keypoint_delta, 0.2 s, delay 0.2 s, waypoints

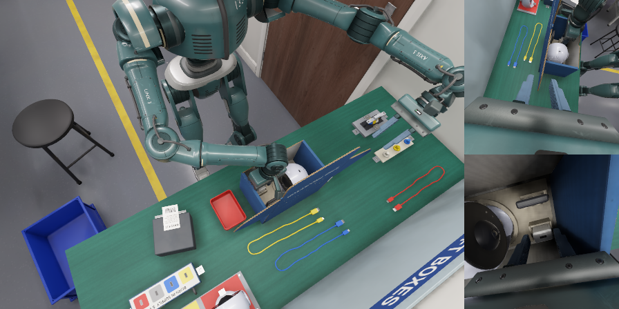R 114 829 287, -7 100 -5, -87 -9 -49, 47. L 432 612 348, -55 77 -33, -49 1 87, 32. Base. Camera 897, 2 90 44, 100 -2 0

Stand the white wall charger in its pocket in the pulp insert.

R498460499504499502504501502 L500500500 B501500500
